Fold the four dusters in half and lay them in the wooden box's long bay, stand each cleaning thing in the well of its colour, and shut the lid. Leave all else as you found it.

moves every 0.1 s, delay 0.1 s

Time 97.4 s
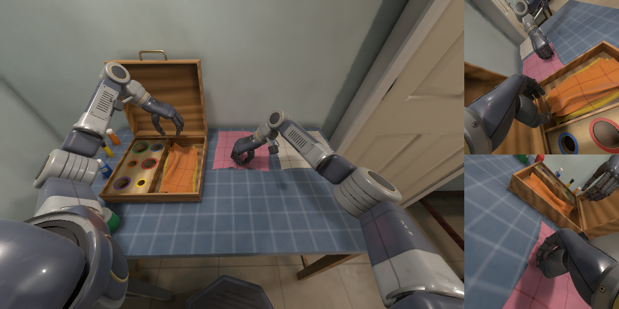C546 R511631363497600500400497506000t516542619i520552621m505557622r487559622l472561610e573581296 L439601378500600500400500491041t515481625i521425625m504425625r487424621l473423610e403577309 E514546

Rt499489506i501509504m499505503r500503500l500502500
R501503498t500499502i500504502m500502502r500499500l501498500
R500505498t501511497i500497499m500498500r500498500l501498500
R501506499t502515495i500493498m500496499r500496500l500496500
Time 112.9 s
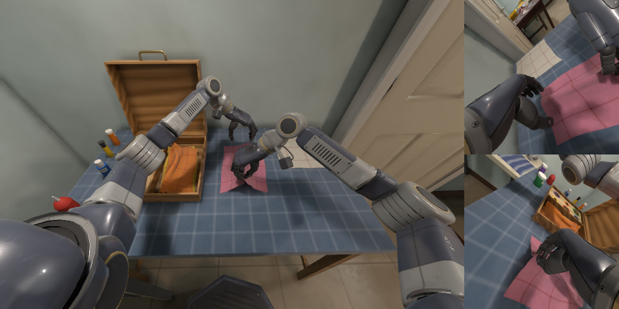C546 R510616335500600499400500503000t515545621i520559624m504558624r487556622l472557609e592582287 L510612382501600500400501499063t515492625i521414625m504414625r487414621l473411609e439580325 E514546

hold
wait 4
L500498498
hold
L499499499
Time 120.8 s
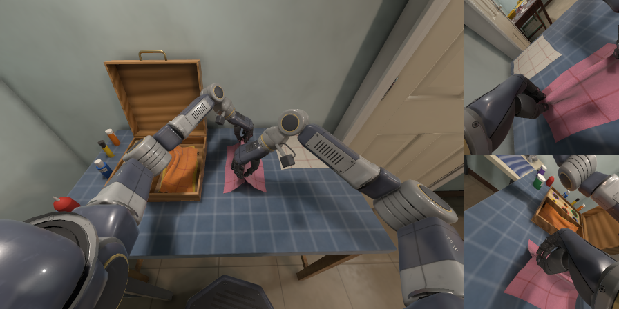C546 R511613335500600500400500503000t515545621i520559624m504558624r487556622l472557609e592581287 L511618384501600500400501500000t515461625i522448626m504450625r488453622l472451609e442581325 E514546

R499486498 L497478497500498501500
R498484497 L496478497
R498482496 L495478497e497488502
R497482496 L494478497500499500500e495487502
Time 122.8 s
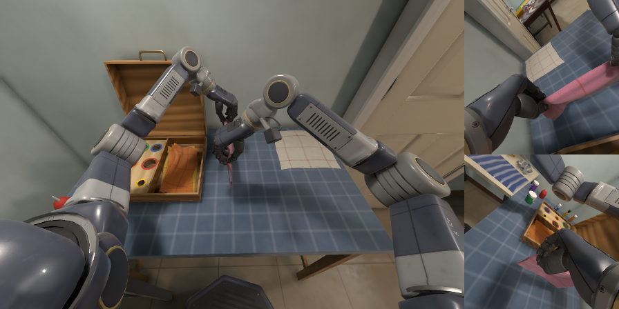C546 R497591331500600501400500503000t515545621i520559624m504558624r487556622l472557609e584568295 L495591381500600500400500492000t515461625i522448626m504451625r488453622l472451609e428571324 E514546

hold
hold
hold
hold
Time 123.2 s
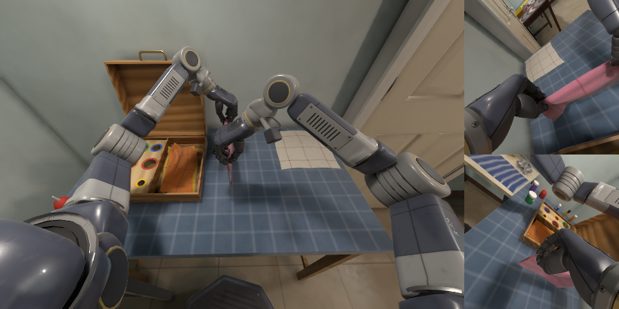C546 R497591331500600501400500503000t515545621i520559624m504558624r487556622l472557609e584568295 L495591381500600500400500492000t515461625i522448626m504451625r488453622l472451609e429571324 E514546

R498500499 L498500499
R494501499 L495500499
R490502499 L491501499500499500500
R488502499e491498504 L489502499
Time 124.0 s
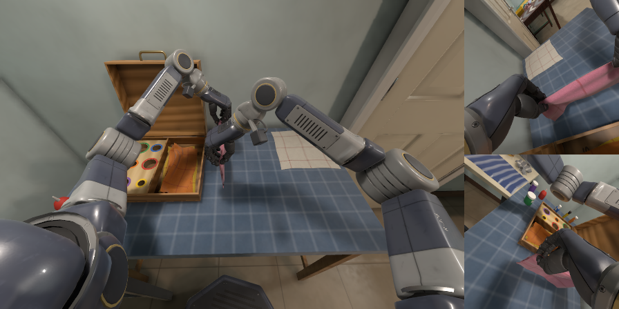C546 R489593332500600500400500503000t515545621i520559624m504558624r487556622l472557609e577567298 L487594381500600500400500491000t515461625i522448626m504451625r488453622l472451609e424574322 E514546

R486504499 L487504499e492500497
R486504499 L487504499
R486504499 L487505499
R486505499 L488505499
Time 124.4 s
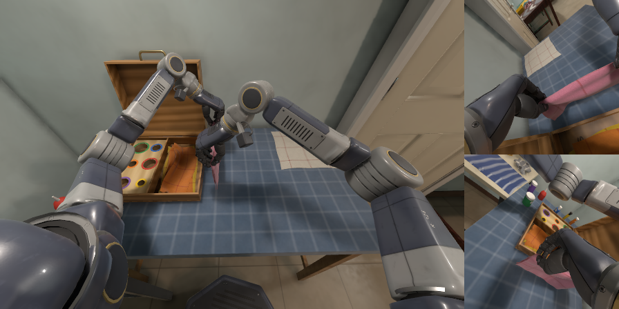C546 R483595332500600500400500502000t515545621i520559624m504558624r487556622l472557609e572567299 L482596381500600500400500490000t515461625i522448626m504451625r488453622l472451609e420574321 E514546

R487506499 L487505499
R486506499 L487506499
R487505499 L488506499
R487506499e490499502 L488506499
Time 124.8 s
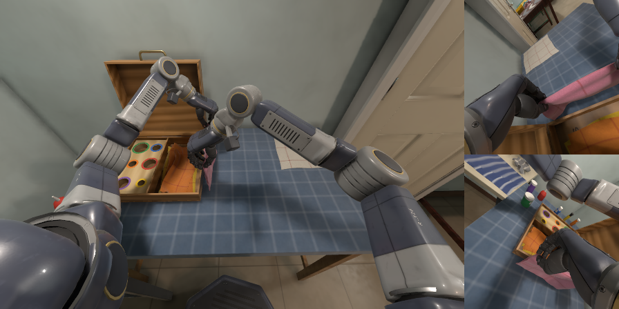C546 R477598332500600500400500502000t515545621i520559624m504558624r487556622l472557609e569568300 L476598381500600500400500490000t515461625i522448626m504451625r488453622l472451609e418576319 E514546

R487506499 L488506499
R487506499 L488507499
R488507498 L489507498
R488508498 L489507498
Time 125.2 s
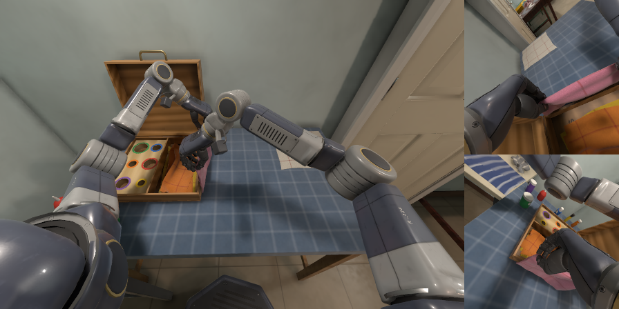C546 R471601332500600500400500502000t515545621i520559624m504558624r487556622l472557609e563569301 L470602382500600500400500490000t515461625i522448626m504451625r488453622l472451609e415579317 E514546

R488508498 L489508499
R488508498 L489509499
R488508499 L490509498
R488509499 L490509498
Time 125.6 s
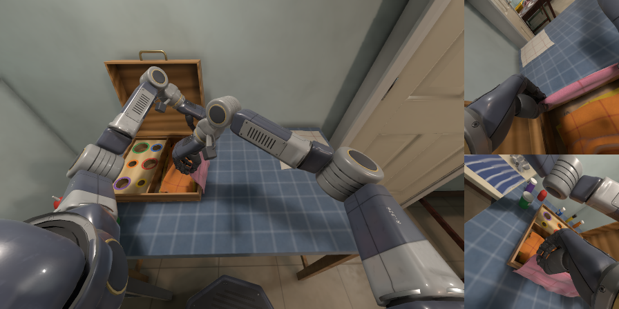C546 R466604332500600500400500502000t515545621i520559624m504558624r487556622l472557609e559570301 L466605382500600500400500490000t515461625i522448626m504451625r488453622l472451609e414580316 E514546

R488509498 L489509498
R489509498 L489508498
R488508498 L490508498
R488508498 L490507498e495501496
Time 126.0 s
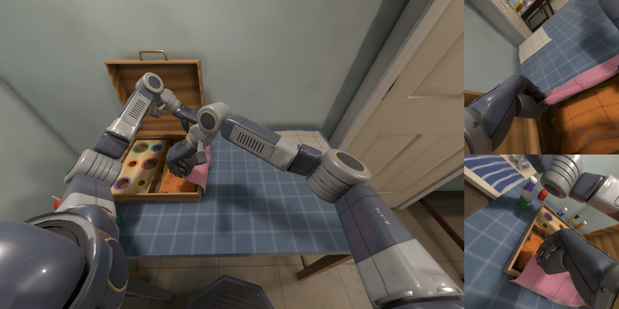C546 R460609332500600500400500502000t515545621i520559624m504558624r487556622l472557609e553572301 L460610381500600500400500490000t515461625i522448626m504451625r488453622l472451609e412583313 E514546

R488507498e488500500 L489507498
R488507498e488499500 L489506498
R487507498 L489507498
R488508498 L489507498
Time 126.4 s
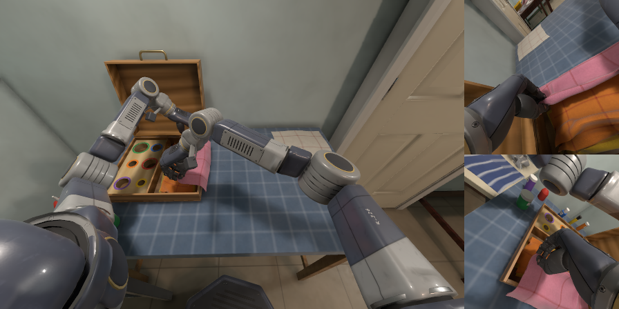C546 R454613332500600500400500502000t515545621i520559624m504558624r487556622l472557609e548572301 L455613381500600500400500490000t515461625i522448626m504451625r488453622l472451609e409584311 E514546

R487507498 L489506498
R487507498 L489506498
R487507498 L489506498
R488507497 L489506498
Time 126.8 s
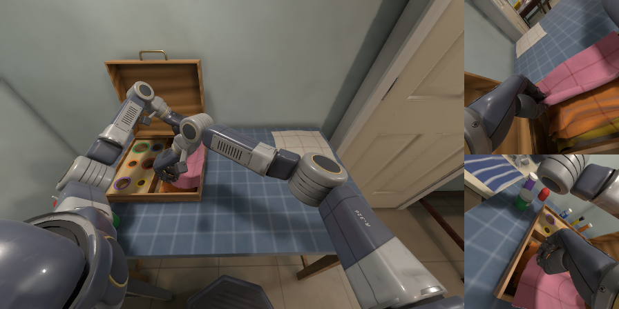C546 R448616332500600501400500502000t515545621i520559624m504558624r487556622l472557609e542573300 L450617381500600500400500490000t515461625i522448626m504451625r488453622l472451609e408585310 E514546

R489506498 L490506499
R489505498 L491505499
R491504498 L492504498
R494503498 L494503498
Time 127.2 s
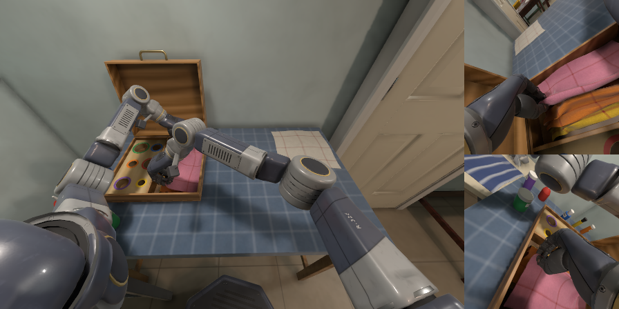C546 R443619331500600501400500502000t515545621i520559624m504558624r487556622l472557609e538574299 L446619381500600500400500490000t515461625i522448626m504451625r488453622l472451609e407586309 E514546

hold
R500499499
hold
hold
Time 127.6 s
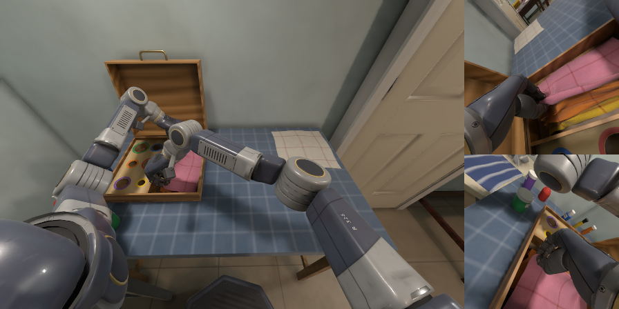C546 R441620331500600501400500502000t515545621i520559624m504558624r487556622l472557609e537574299 L444620381500600500400500490000t515461625i522448626m504451625r488453622l472451609e407586308 E514546

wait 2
Rt501503499i500496499r500501500l500501500 Lt501485495i498509497m501503499r500498500l500498500
Rt500495501i501500500m500503500r500505500l500505500 Lt501495497i499500499m500495499r499492500l499492501
Rt500487503i500505501m500507501r500509500l500507500 Lt500506499i499491499m500488500r499483502l499487501
Rt500484503i500507501m500507501r500509500l500507500 Lt500510500i500487500m500488500r500488500l500485500
Rm500505501l500507500 Lt500511500i500486498m500489500r501492499l501491499
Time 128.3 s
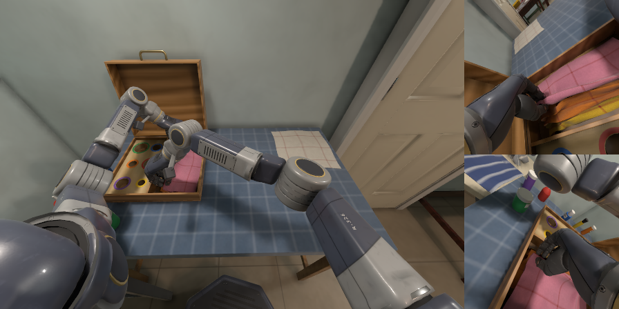C546 R441620331500600501400500502010t515537623i521561625m504562625r487562622l472563609e537574299 L444620381500600500400500490004t515463624i521445626m504443625r487441623l471442610e407586308 E514546

Lt500506500i500492499r500495499l501494499
Lt500502500i500498500m500497500r500496500
hold
L499498498
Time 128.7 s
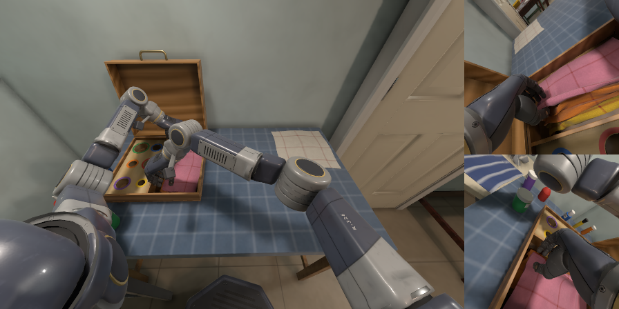C546 R441620331500600501400500502022t515528624i521565625m504566625r487566622l472568609e537574299 L444620381500600500400500490021t515471624i521435625m504435625r487435622l472433609e407586308 E514546

R500497498 L496496498
R499494498 L492494499
R498492499 L490493498
R498492499t500498500i500502500m500502500r500502500l500501500 L490491498
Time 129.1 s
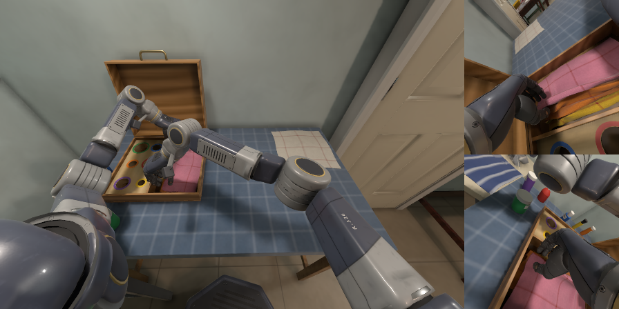C546 R441618331500600501400500502022t515528624i521565625m504566625r487566622l472568609e536573299 L441619380500600500400500490021t515471624i521435625m504435625r488435622l472433609e406585308 E514546

R498491498 L490490498
R499487498t500496500i500504500m500504500r500504500l500504500 L490487498t500502500i500497500m500498500r500497500l500497500
R500483499e498488501 L490484498
R500480498t500495500i500505500m500505500r500505500l500505500 L492480497t500505500i500495500m500496500r500496500l500495500
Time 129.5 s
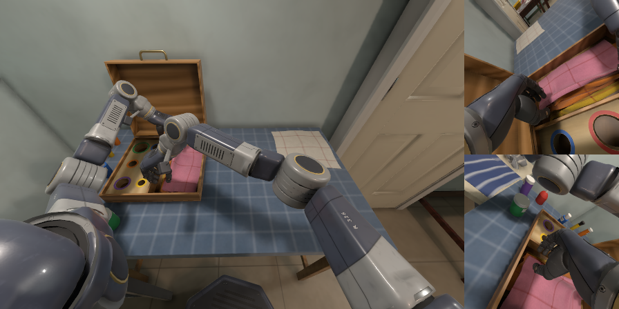C546 R440614331500600501400500502028t515525624i521569625m504569625r487569622l472571609e535572299 L437614380500600500400500491023t515472624i521434625m504434625r488433622l472432609e405583308 E514546

R501477496 L495476495i500497500r500497500e495486501
R502476493t500495500i500505500m500505500r500505500l500505500 L500475494t500508500i500493500m500493500r500493500l500493500
R504475492 L504475493m500494500l500494500
R505481493 L504481494m500495500
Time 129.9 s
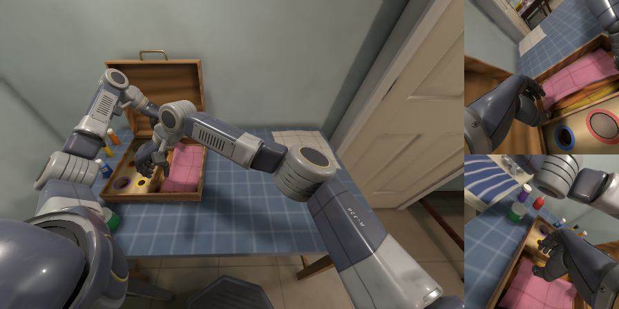C546 R440603329500600501400500502040t515520624i521575626m504575625r487575622l472577609e536565300 L435603378500600500400500490038t515480624i521426625m504427625r487426622l472424609e403577308 E514546

hold
L501498498
hold
hold
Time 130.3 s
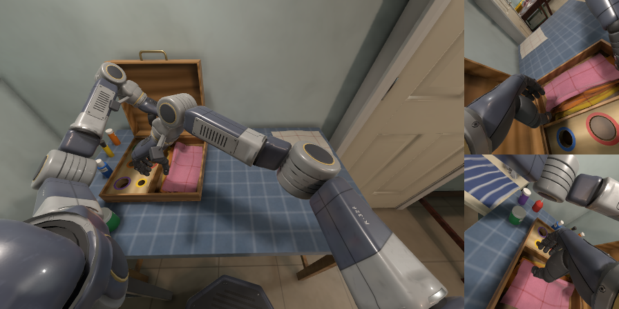C546 R441601329500600501400500503041t515519624i521575626m504575625r487576622l472578609e537564300 L436601378500600500400500490041t515481624i521425625m504425625r487425622l472423609e403577308 E514546

hold
hold
R501499499 L502499498
hold
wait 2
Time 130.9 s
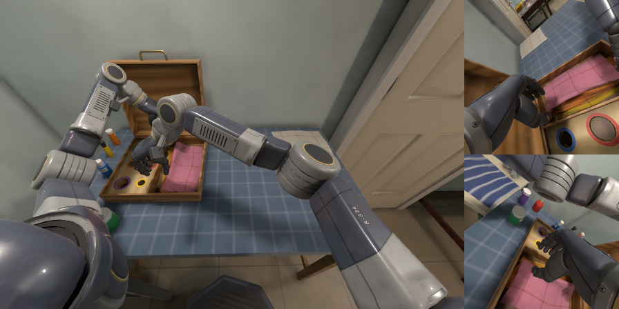C546 R441601329500600501400500502041t515519624i521575626m504575625r487576622l472578609e537564300 L436601378500600500400500490041t515481624i521425625m504425625r487425622l472423609e402577308 E514546

R510499498t500499500 L507498498t500501500i500499500m500499500r500499500l500499500
R521498497t500498500i500501500m500501500r500501500l500502500 L514497496t500503500i500497500m500497500r500497500l500497500
R532498498e532503504 L521495494
R540498498t500498500i500502500m500502500r500502500l500502500e537502504 L526494493t500504500i500496500m500497500r500496500l500496500
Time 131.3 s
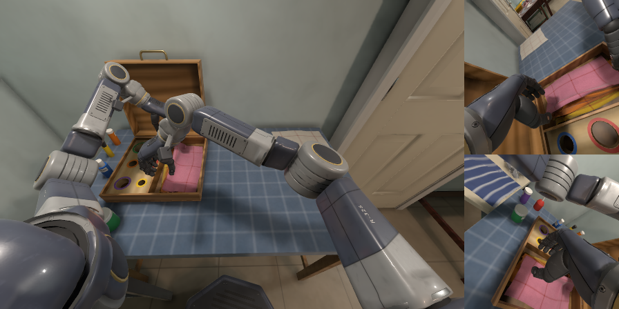C546 R449600328500600501400500503043t515518624i521576626m504576626r487576622l472579609e545566302 L441600376500600500400500490046t514484624i521423625m504422625r487422622l472420609e403578308 E514546

R545498497e542506501 L529494492m500497500
R548498497t500498500i500502500m500502500r500503500l500502500e543509498 L530494492500501500500t501504500i500497500m500497500r500496500l501497500
R549498499t500498500i500502500e541507496 L530494491i500497500m500497500r500497500l501497500
R549499500t500497500i500502500m500502500r500502500l500502500e541506493 L530495491t500503500i500497500m500497500r500497500l500497500
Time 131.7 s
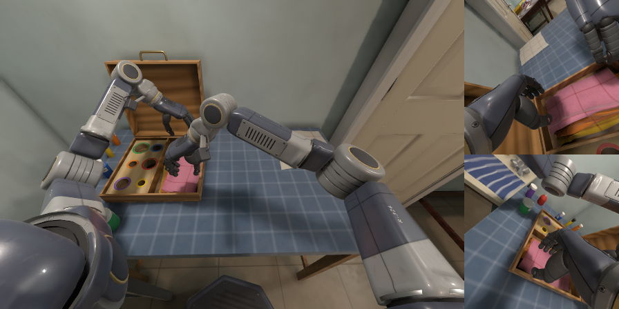C546 R469600328500600501400500503047t515516624i521578626m504578626r487579622l472581609e564568301 L454598373500600500400500491053t515487624i521419625m504419625r487418622l473416609e405579310 E514546

R548499501t500498500i500502500e538507491 L530495490t500504500i500496500m500496500r500497500l500497500
R548499502499500500500t500498500i500502500m500502500r500502500l501502500e536507489 L529495490r500497500l500497500
R548500503e532508488 L528496490501501500500t500504500i500497500m500497500r500497500l501499500
R548500505t500498500i500502500m500502500r500502500l500502500e530506487 L528496489t500503500i500497500m500497500r500496500l500497500
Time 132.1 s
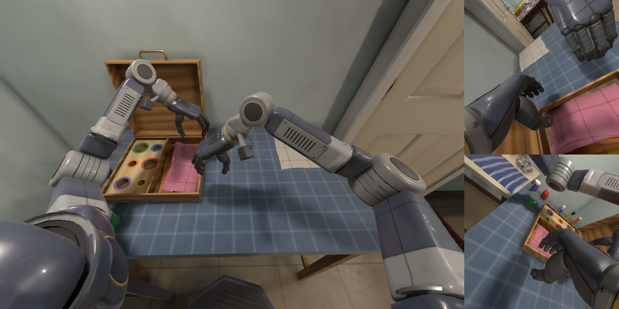C546 R488600329499600500400499503051t515514624i521580626m504580626r487581622l472583609e577571297 L465596370500600500400500491060t515491624i521416625m504415625r487415622l472413609e407580311 E514546

R547501505499499500500e530505485 L528496489500500500500i500497500
R547501506t500498500i500502500m500502500r500502500l500501500 L527496489t500503500i500497500m500497500r500497500l500499500
R547502506500499500500 L527496488l500499500e507499505
R548503506t500498500m500502500l500501500 L527496488t500503500i500497500m500497500r500498500l500497499e507498505
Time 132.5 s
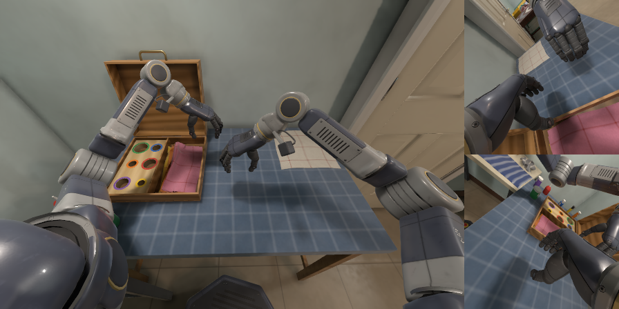C546 R511600332499600500400499502056t515512624i521582626m504582626r487583622l472585609e593574288 L478595365500600500400500492068t515495624i521412625m504412625r487411622l472410609e411581313 E514546

R548504506i500501500 L527496488r500498500e509499506
R548504507i500502500r500501500l500502500 L526497488t500503500i500497500m500497500r500497500l500497499e509500506
R547505508500499500500l500501500 L525497488
R547506509t500498500m500501500r500502500l500501500 L525497487t500503500i500498500m500498500r500497500l500498499
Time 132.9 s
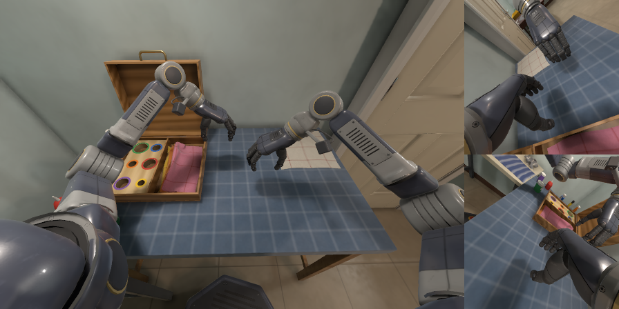C546 R532602335499600500400499501058t515510624i521584626m504583626r487584622l472587609e602577281 L489594360500600500400500492074t515497624i521409626m504409625r487408622l472407608e414580316 E514546

R547506509i500501500 L525497487
R547506509i500501500m500502500r500502500l500501500e510498491 L524497487t500503500i500498500m500498500r500498500l500498499
R546507510500499500500i500501500e509495492 L524497486t500502500
R546508511t500499500i500502500m500502500r501502500l500502500 L523498486t500502500i500497500m501497500r500498500l499496498
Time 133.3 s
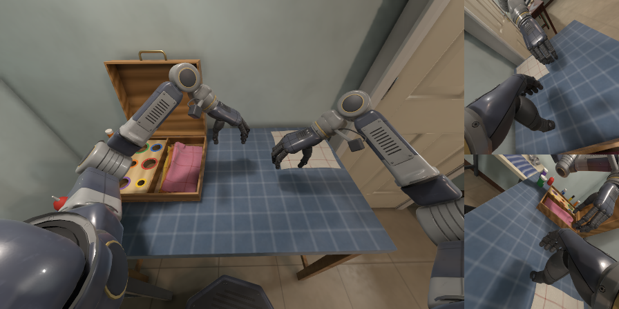C546 R552606340498600500400498500061t515509624i521585626m504585625r487586622l472588609e607577276 L500593355500600500400500492079t515501624i521407626m503407625r487406622l473408608e419580319 E514546

R543508511 L522499487
R539507510t500499500r500501500 L520499488t500501500m500498500r500498500l499496498
R531505509 L515499489e507497504
R522504506 L510499492
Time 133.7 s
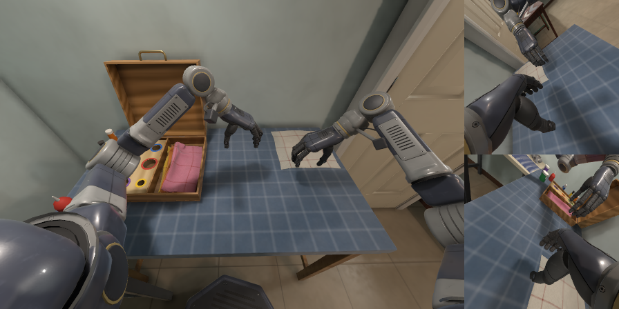C546 R568609344498600500400498500063t515508624i521586626m504586625r488587622l472589609e608577275 L508593350500600500400500492082t515502624i521405626m504404625r487404622l473407608e422580320 E514546

R511502503500499500500 L505499495
hold
hold
hold
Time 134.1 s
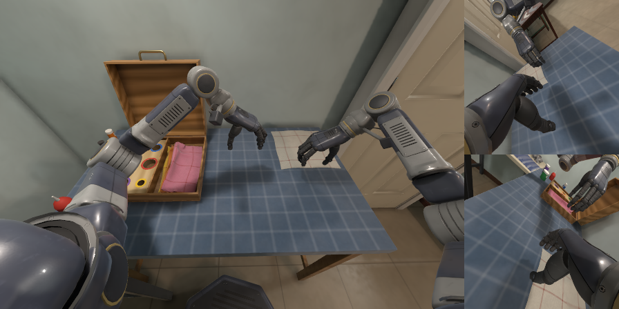C546 R573610345498600499400498499063t515508625i521586626m504586625r487587622l472589609e607576276 L510592349500600500400500492083t515502624i521404626m504404625r487404622l473407608e423579321 E514546

hold
hold
L499500500
R499499499 L498500500
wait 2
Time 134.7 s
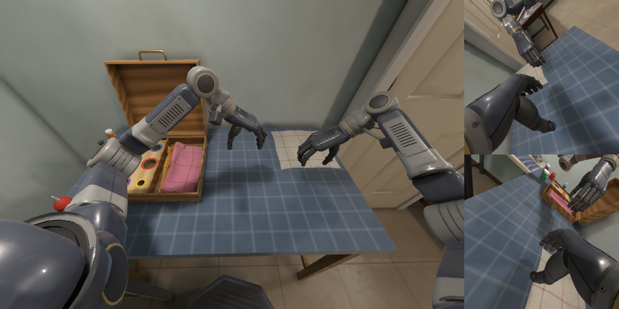C546 R572610345498600499400498499063t515508625i521586626m504586625r487587622l472589609e607576276 L510592349500600500400500492083t515502624i521404626m504404625r487404622l473407608e423579321 E514546

hold
B504501499
R499500499 B514503496
B526506492
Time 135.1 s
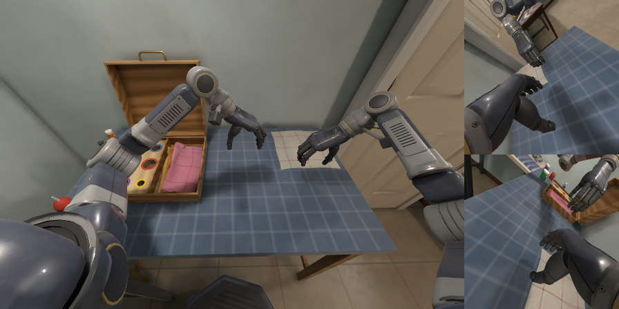C546 R572609346498600500400498499063t515508625i521586626m504586625r487587622l472589609e607576278 L510592349500600501400500492083t515502624i521404626m504404625r487404622l473407608e423579323 E514546

B533508490
B533507490
B525505493
B512503497
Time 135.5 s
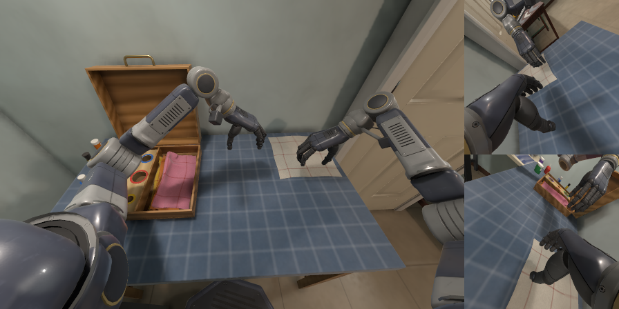C546 R572610345498600499400498499063t515508625i521586626m504586625r487587622l472589609e607575274 L510593348500600500400500492083t515502624i521404626m504404625r487404622l473407608e423579319 E514546

hold
R499496494
hold
hold
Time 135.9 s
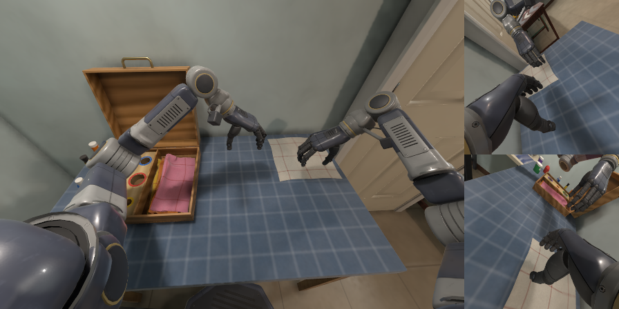C546 R572609345498600500400498499063t515508625i521586626m504586625r487587622l472589609e608576276 L509592349500600501400500492083t515502624i521404626m504404625r487404622l473407608e423579322 E514546

hold
hold
hold
hold
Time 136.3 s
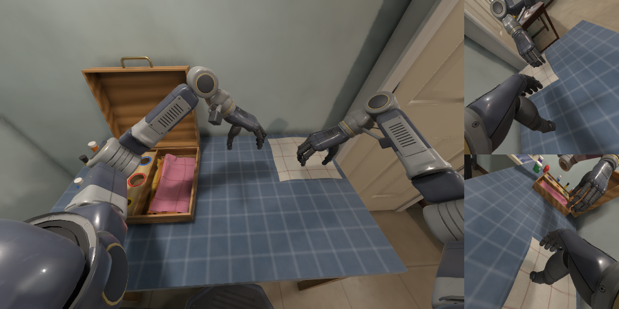C546 R572610345498600499400498499063t515508625i521586626m504586625r487587622l472589609e607576276 L510592349500600500400500492083t515502624i521404626m504404625r487404622l473407608e423579321 E514546

hold
R502504501
R504508503500499500500
R505512504
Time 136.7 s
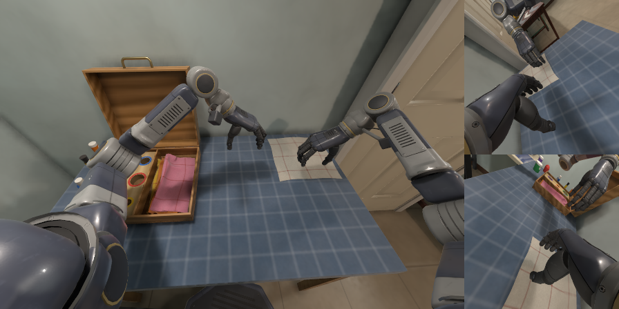C546 R573611346498600499400498499063t515508625i521586626m504586625r487587622l472589609e607576276 L510592349500600500400500492083t515502624i521404626m504404625r487404622l473407608e423579321 E514546

R506516504500499499500
R506519504501498499500
R505520504
R503520503
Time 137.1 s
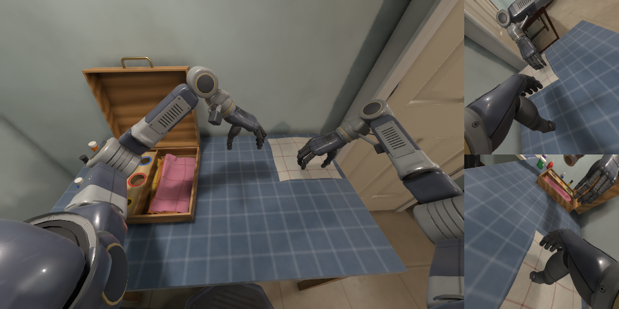C546 R576619348498600500400498496063t515508625i521586626m504586625r487587622l472589609e604578278 L510592349500600500400500492083t515502624i521404626m504404625r487404622l473407608e423579321 E514546

R502518501
R501515500
R500510500
R499505500
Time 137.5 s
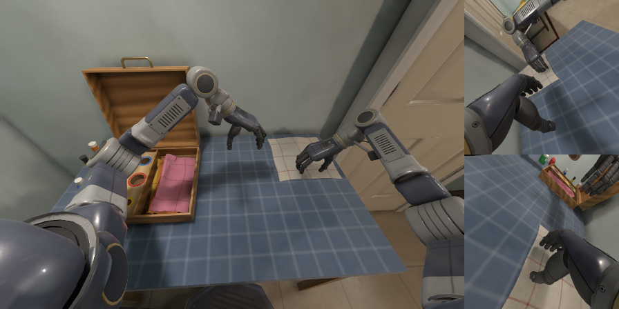C546 R577626349499600500400499496063t515508625i521586626m504586625r487587622l472589609e603581278 L510592349500600500400500492083t515502624i521404626m504404625r487404622l473407608e423579321 E514546

R499501499
hold
hold
R500501499
R500503499
